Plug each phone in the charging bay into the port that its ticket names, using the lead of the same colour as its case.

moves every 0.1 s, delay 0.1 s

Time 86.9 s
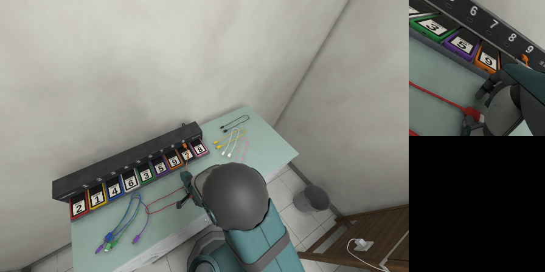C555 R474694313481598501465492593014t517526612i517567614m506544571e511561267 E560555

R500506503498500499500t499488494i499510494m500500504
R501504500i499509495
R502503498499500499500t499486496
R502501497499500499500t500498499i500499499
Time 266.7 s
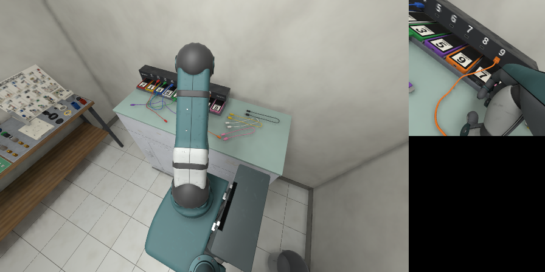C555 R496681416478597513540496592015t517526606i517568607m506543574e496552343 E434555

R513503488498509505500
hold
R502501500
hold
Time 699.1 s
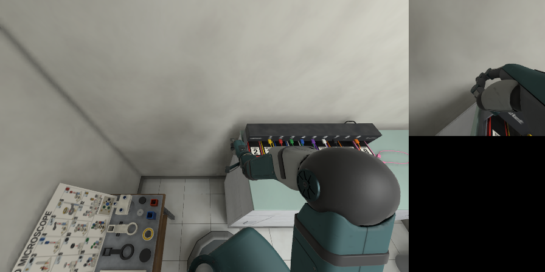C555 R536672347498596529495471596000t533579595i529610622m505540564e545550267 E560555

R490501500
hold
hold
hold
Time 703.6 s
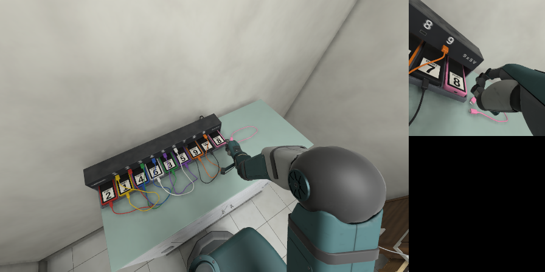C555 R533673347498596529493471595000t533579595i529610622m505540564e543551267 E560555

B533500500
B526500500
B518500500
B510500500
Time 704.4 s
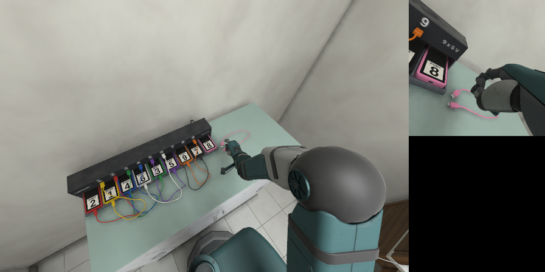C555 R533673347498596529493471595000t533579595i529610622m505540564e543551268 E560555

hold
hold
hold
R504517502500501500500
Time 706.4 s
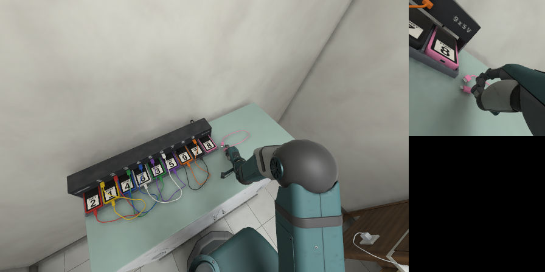C555 R535692348498596529494471596000t533579595i529610622m505540564e543565280 E560555

R500515499
R500510499
R500507499
R499504495i500500499
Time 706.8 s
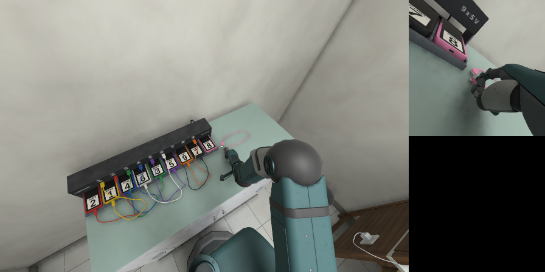C555 R535696348498596529494471595000t533579595i529612621m505540564e543569283 E560555

R498503490500499500500
R496502485i500497501
R495501481499499500500
R495501480499498500500i501496502
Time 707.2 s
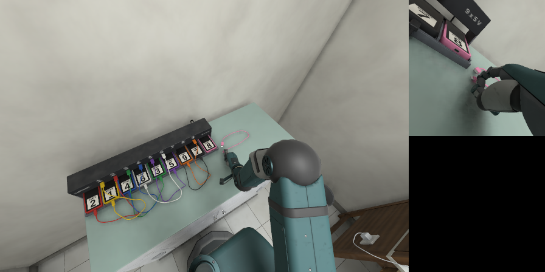C555 R534697342498595530493470595000t533579595i529614619m505540564e542568282 E560555

R495501480i500495502
R495501480499498500500i500494502
R495501479i500493503
R495501478499498500500i500493503
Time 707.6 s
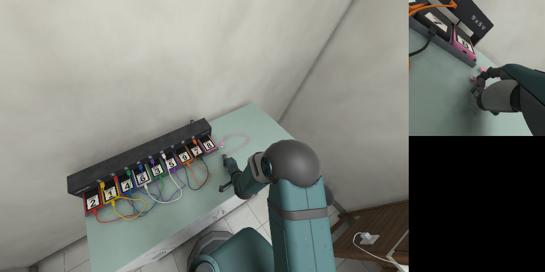C555 R532697334497595530491470595000t533579595i529613620m505540564e541567281 E560555

R495501479i500492503
R496502483499498499500i500492503
R497499488i500492503
R498487492i500491503
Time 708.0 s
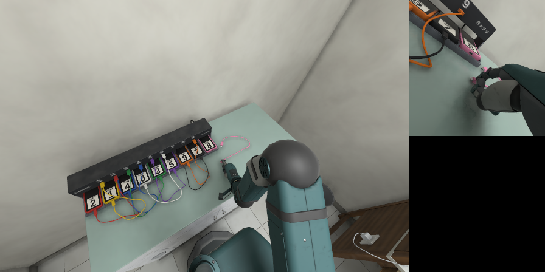C555 R531696328497595530489470595000t533579595i529611621m505540564e540566281 E560555

R498474497
R499466499i500499500
R500466499i500505498
R500479500i500506498
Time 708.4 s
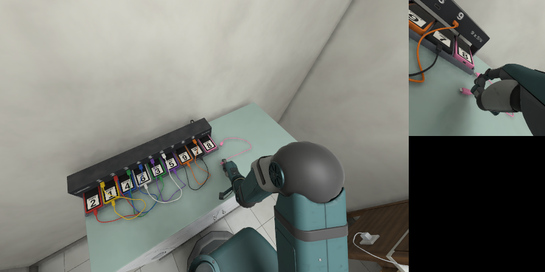C555 R530684327497596529489471595000t533579595i529606623m505540564e540555271 E560555

R500493500
hold
R500500500500500500500
hold
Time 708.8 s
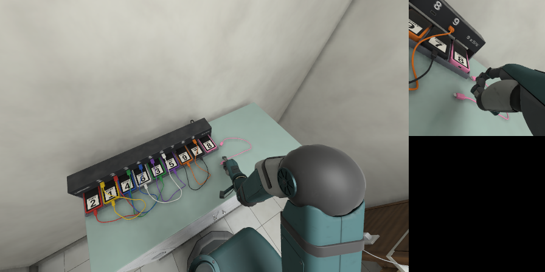C555 R530682327497596529489471595000t533579595i529610621m505540564e541553270 E560555

hold
R500499500
hold
R500499499
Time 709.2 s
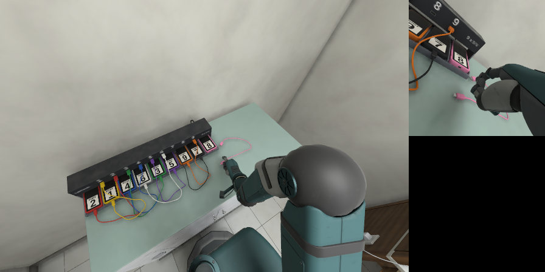C555 R530682327497596529489471595000t533579595i529610621m505540564e541553269 E560555

hold
hold
hold
R500493500
R500487500
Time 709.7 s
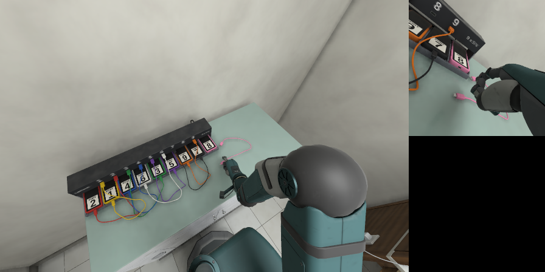C555 R530681327497596529489471595000t533579595i529610621m505540564e541552268 E560555

R500489499
hold
hold
hold
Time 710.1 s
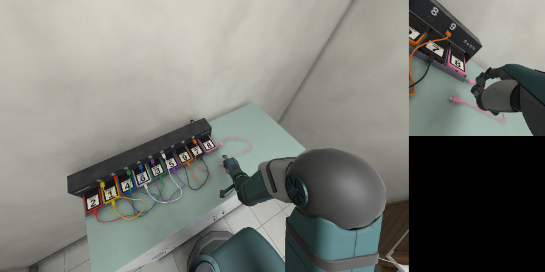C555 R530678327497596529489471595000t533579595i529610621m505540564e541550266 E560555

R500500500
Rt500499500
Rt500493508i498500501m500500501
Rt497473523i493499502m500501503
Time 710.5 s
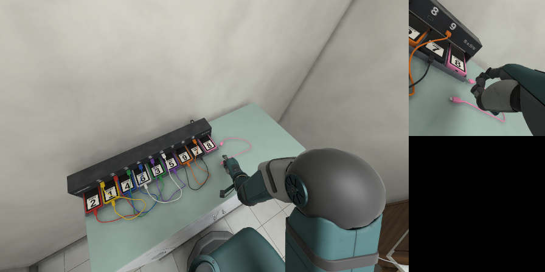C555 R530678327497596529489471595000t533578595i529610621m505540564e541550266 E560555

Rt491439531i491497502m501501505
Rt486429521i491495502m501503508
Rt486440506i493496501m500502507
Rt490464496m500502505
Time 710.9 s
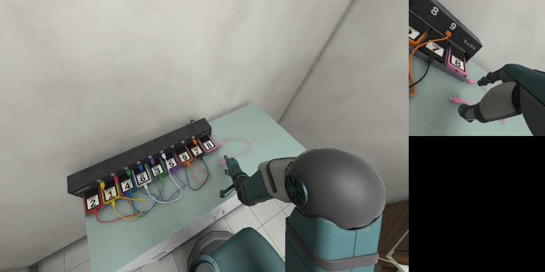C555 R530678327497596529489471595046t522513627i518607624m506542571e541550266 E560555

Rt495483496
Ri499500500
R500500501500499499500t499507501i499495502
R498501506499495494500t500515500i500489502
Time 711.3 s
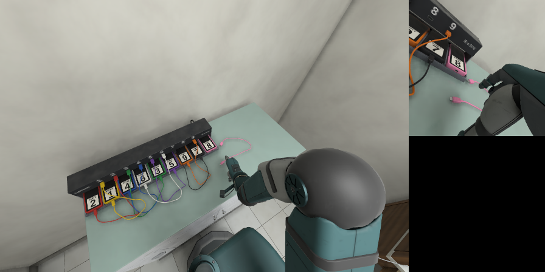C555 R530678327497596529489471595070t515489623i515605624m506544574e541550266 E560555

R496502513498490488500t500514499i500489501
R494504520497484482500t500510494i500488496
R494505524496480478500t500510488i500490491
R493504526496478477500t501510485i501487483
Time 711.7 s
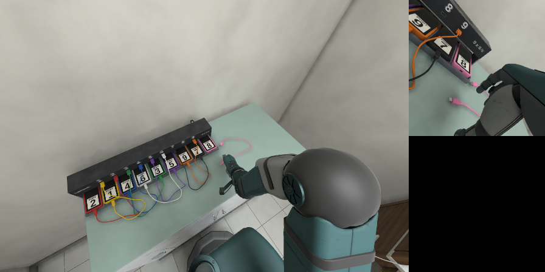C555 R529680333512596526467479592044t515507621i515588623m506544574e539551267 E560555

R493503525497478478500t501511488i501489486
R494503520498482482500t501512493i501490492
R496503514498487487500i501491498
R497501507499493493500t500504499i500495500
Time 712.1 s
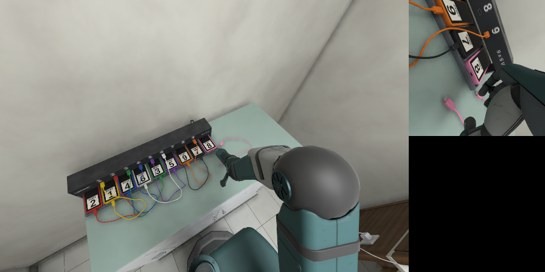C555 R527681343532590528438497579022t517522607i516573608m506544574e538553270 E560555

Ri501495500
Rt500499500i500496500
Rt501502500
Rt501503500
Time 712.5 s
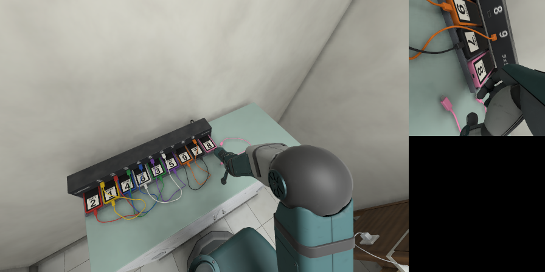C555 R527681344534589529435500576017t517524606i517567608m506544574e537553270 E560555

R500501500t500504500
R500512498t500501500i501497499m500500499
R500524497499501501500i500499500m499500500
R499527498t500502499i500498499m500500499
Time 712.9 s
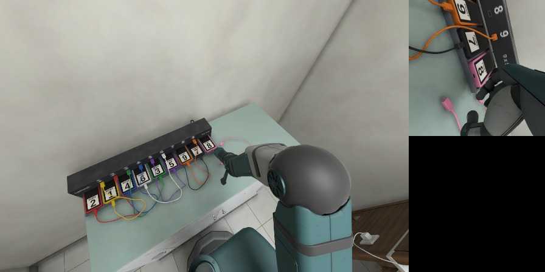C555 R527684343534589529435500576012t517527606i518565607m506544574e537557273 E560555

R499522499t500501500i499501500m500500501
R500517498i500501500
R500515498t500503501i500497501
R500510499t500504500i500496500
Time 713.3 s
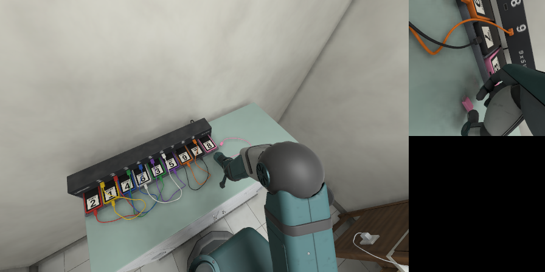C555 R527694343533590528436500577011t517528606i517565607m506543574e536563278 E560555

R500504501t501504500i501495500
Rt501503500i501495500
Rt500502500i500495500
Rt500502500i500495500
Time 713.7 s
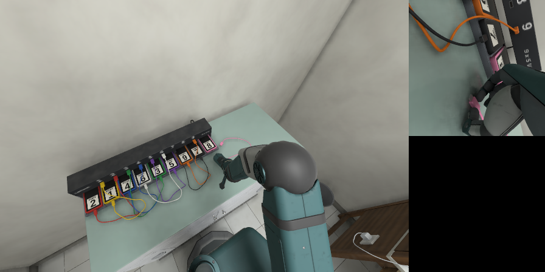C555 R527695343533590528436500577004t518533607i518559608m506543574e536564278 E560555

Rt500501500i499500500
Rt501503498i501496498m500500499
Rt501509495i502491495m500500497
Rt502514492i503486492
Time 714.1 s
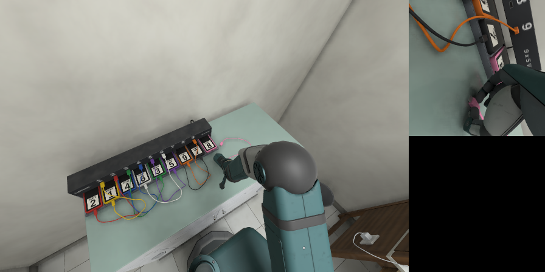C555 R527695343533590528436500577002t518534606i519558607m506543574e536564278 E560555

Rt501511494i502488493m500500497
R500497499m500500497
R500493499t501510495i502490494m500500497
R500489500t500505497i501494497m500500497
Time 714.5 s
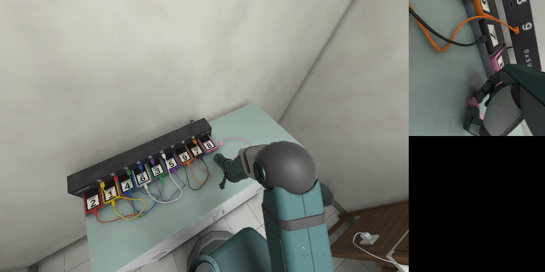C555 R527695342533590528436500577001t518534606i519557607m506544570e536562277 E560555

R501486499t500504497i501495497m500500497
R504492494m500500497
R507501489500501500500m500500497
R506508491
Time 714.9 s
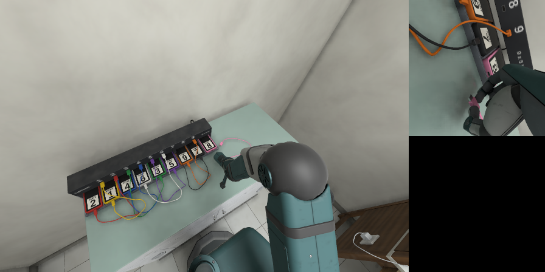C555 R528691341534590528436500577001t518534606i519558607m506544566e537560275 E560555

R503512495t500504498m500501498
R501512499
R500509500t500503499m500501499
R500504500t500501499i500498499m500499500
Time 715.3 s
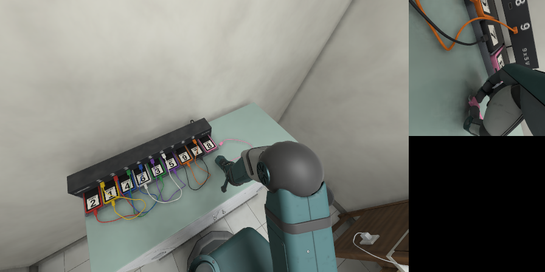C555 R529695339534590528436500577002t518534606i519558607m506545564e536563278 E560555

Rt500499500i500501501m500499501
R501503500496507505500i500501500
R501503500492515511500
R502503500490520515500i500501501
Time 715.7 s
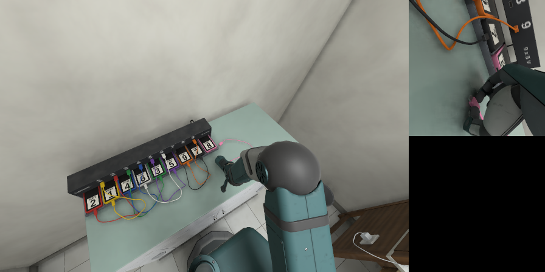C555 R528696339530592523442499581003t518533605i519558606m506544564e537562278 E560555

R502502501491523517500
R503502501492525518500
R503502500493526518500i500501502
R503502500495526519500
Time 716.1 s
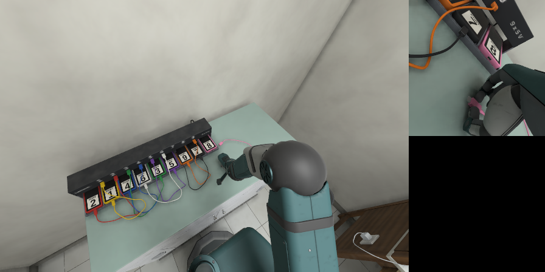C555 R528696339511599504472499596003t518533606i519558606m506544564e539562278 E560555

R503502499498527519500i500502502
R503502499499526519500
R502502499501525519500i499502501
R502502499503524519500
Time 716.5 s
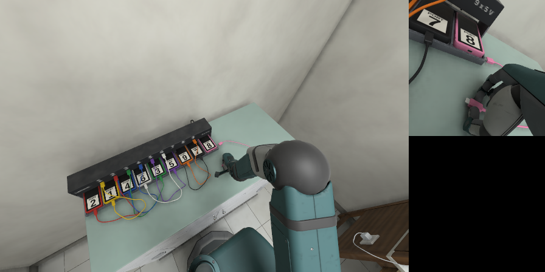C555 R528696338484599502510499599003t518533606i519559608m506544564e540563278 E560555

R502503499504523519500t501499500
R501503499505521518500
R501503498507519518500i500500501
R501503498508517517500
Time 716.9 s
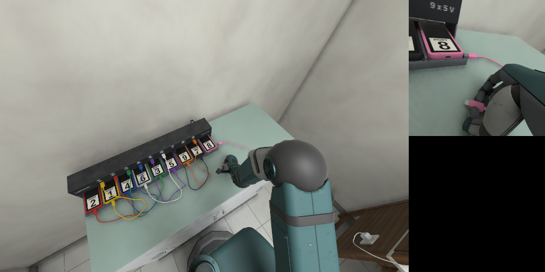C555 R527696339461590518541500591004t519532606i519560607m506544564e541566280 E560555

R501503498509515517500
R500503498510513517500
R500503498510511516500t499501500
R500503499507507511500
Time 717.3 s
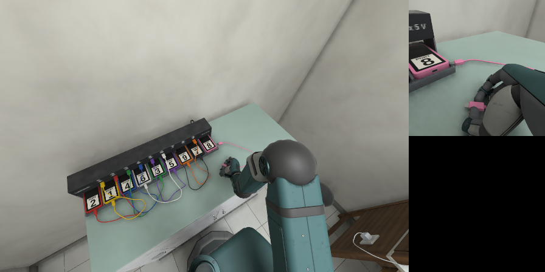C555 R527696339447575539559499581004t519532606i519559608m506544564e541572285 E560555

hold
hold
hold
Ri499500500
hold
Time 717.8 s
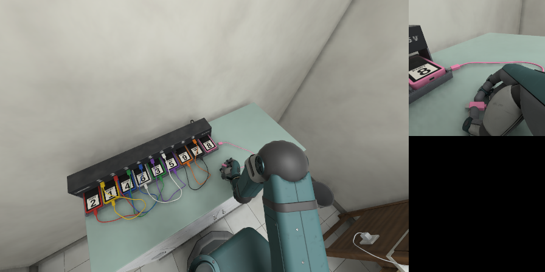C555 R527696339444569545562499578004t518533606i519559608m506544564e541574286 E560555

R500500500500500500500
hold
hold
hold
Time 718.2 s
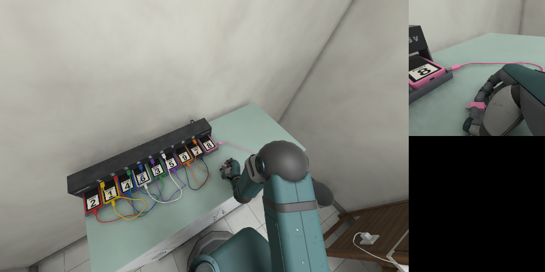C555 R527696339444569545562499578004t518533606i518559608m506544564e541574285 E560555

hold
R500500500
Ri501500500
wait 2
Rt500498500i500502500
Ri500503500
Rt501497500
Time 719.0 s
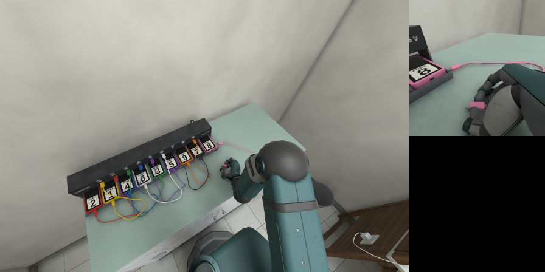C555 R526696339444569545562500578006t518531606i519561608m506544564e541574285 E560555

Rt500499500i499500500
R501500499t500501500i499500500m500500502
R502502497m500500506
R503503497500501500500t499505500i500495500m500500509
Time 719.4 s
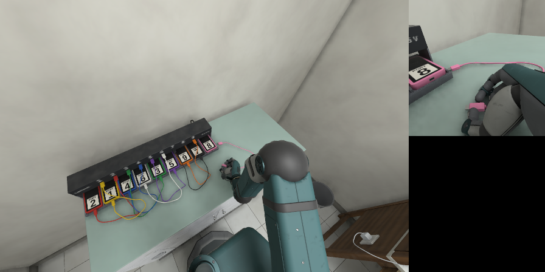C555 R527696339444569545562499578006t518531606i518561607m506543567e541574285 E560555

hold
Rt499501500i499500500
Rt500506497i501494497m500500501
Rt501514493i503487493m500500498
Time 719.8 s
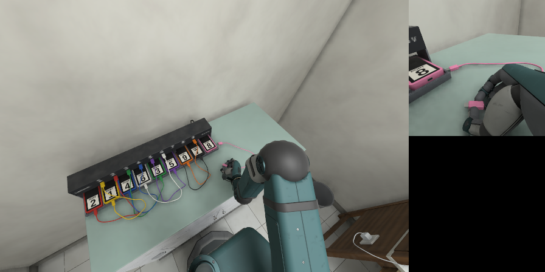C555 R527696339444569546563499578003t518533606i518560607m506543573e541574286 E560555

Rt502520488i504481488m500500497
R499501499t502519489m500500497
R499496499t502519489i502482488m500500497
R500489500m500500497
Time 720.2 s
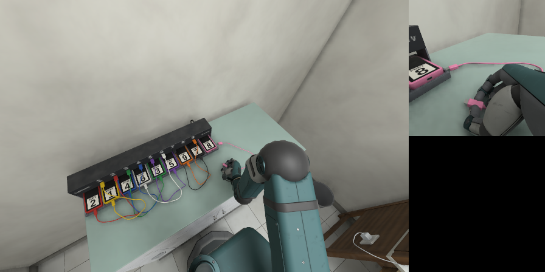C555 R527695338444569545563500578000t519536606i519558607m506543569e541573285 E560555

R500482500t501517490i503484490m500500497
R500480499t501513493i503487493m500500497
R500480499t500509495i502491495m500500497
R500483500m500500497
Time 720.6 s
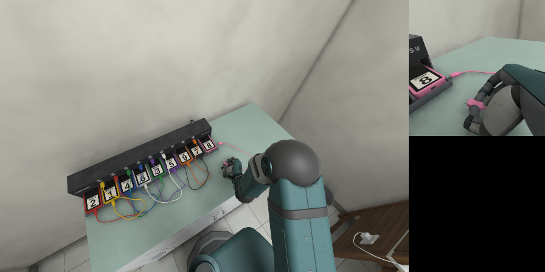C555 R528687338444569545563499578000t519535606i518558608m506543565e542566281 E560555

R499491500m500501498
R499497500
hold
hold
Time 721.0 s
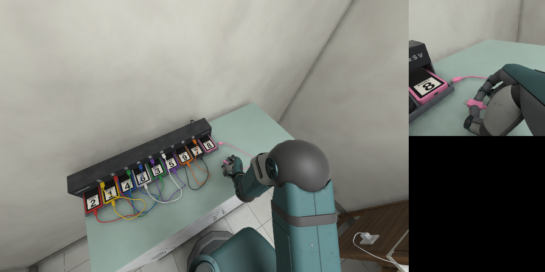C555 R527685338444569545563500578001t518535606i519558608m506544563e542564279 E560555

R504487504504503504500
R509473508508507508500
R513461511512509512500
R515454513516510515500
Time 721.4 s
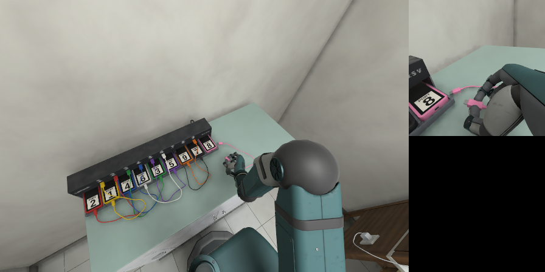C555 R530675342441558557569499573001t518535606i519558608m506544563e544560276 E560555

R516450515517510516500t501510495i501490495m500501500
R516449516518509516500t501512493i502488493
R516449515518507516500t501514492i502487492
R516449514518506516500t501516490i502485490
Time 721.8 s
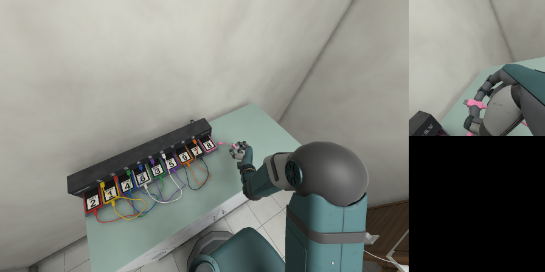C555 R537652349440528575578499563001t518535606i523558608m506545563e547555272 E560555

R513448512518504515500t502518489i499483489
R510447510517503514500t503520487i498482487
R508446507517501513500
R506445505517500513500
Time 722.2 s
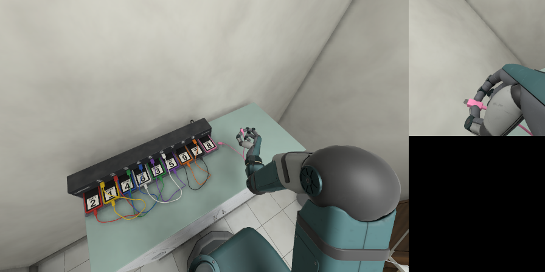C555 R541628353441496581581500559001t518536606i519558608m506545563e548550267 E560555

R505445505516499512500
R505447505515499511500
R504453503513498510500
R503460502510498508500
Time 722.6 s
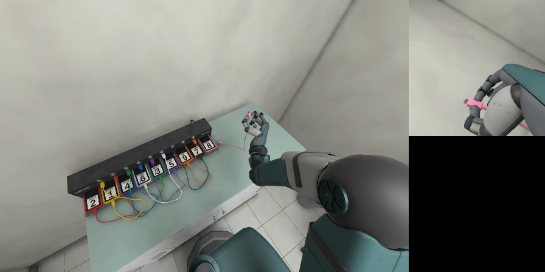C555 R543605355443469576580501561001t518536606i519558608m506545563e549544260 E560555

R502467502508499505500
R502471501506499504500t503518488i503483488
R501475500504499503500t503514491i502486491m500500499
R501476500503499503500t502510494i501490494m500501498
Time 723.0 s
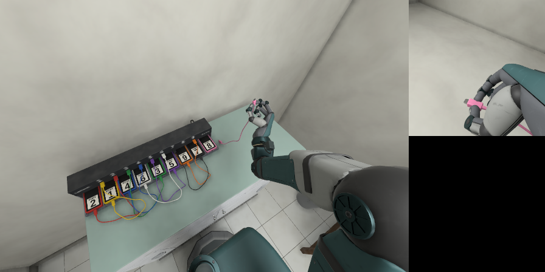C555 R544592355443459572578500562001t519536606i519558608m506545563e549541255 E560555

R500478500503499502500t501509495i501491495m500500499
R500478500503499502500
R500478500503499502500m500500501
R501478500503499502500
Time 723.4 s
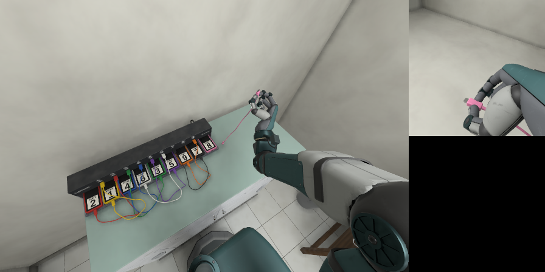C555 R544582356444454569577500563001t519535606i518558608m506545562e548538250 E560555

R501477500503499502500
R500478500502499502500
R500478500502499502500
R500478499503499502500
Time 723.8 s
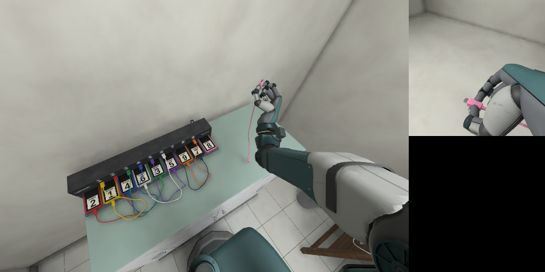C555 R544573356444450566577500564001t519535606i518558608m506546562e548536245 E560555

R500482499502499502500
R500488500502499502500
R501493500
R501498500500500500500
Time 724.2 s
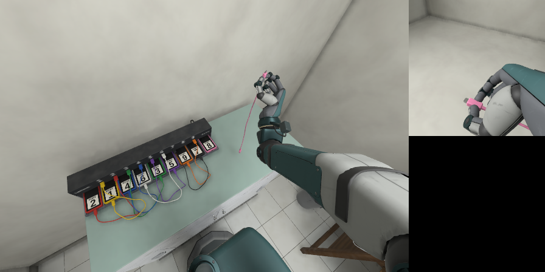C555 R544567355445447564576500565001t519535606i518558608m506546562e548535242 E560555

hold
hold
R500500500
B498500500
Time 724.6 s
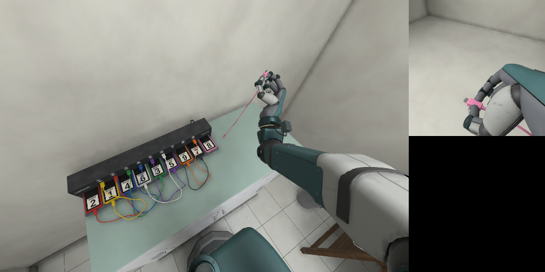C555 R544567355445447564576500565001t519535606i518558608m506546562e548534242 E560555

B492500500
B483500500
B473500500
B464500500
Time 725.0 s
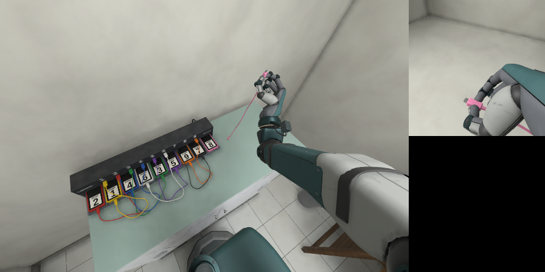C555 R543567355445447564576500565001t519535606i518558608m506546562e548534242 E560555

B456500500
B449500500
B443500500
B437500499
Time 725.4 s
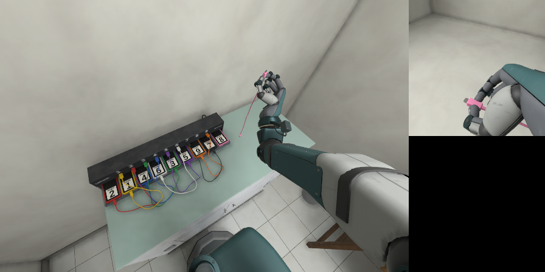C555 R544567355445447564576500565001t519535606i518558608m506546562e548534242 E560555

B433500499
B430500500
B429500500
B429500500
